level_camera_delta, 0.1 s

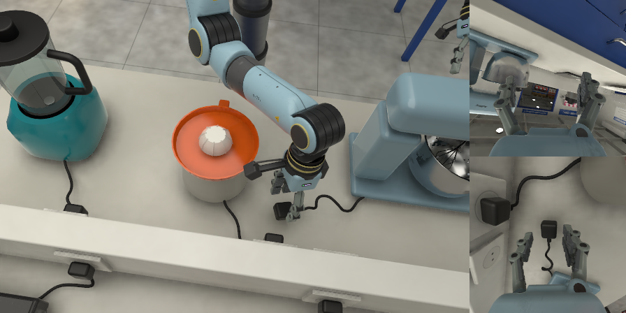R 140 669 281, -5 99 -14, -21 13 97, 56. L 651 640 638, 3 55 -84, 96 23 19, 104. Camera 739, 4 86 51, 100 -5 0

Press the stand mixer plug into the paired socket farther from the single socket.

R502505499505502503494 L500500500
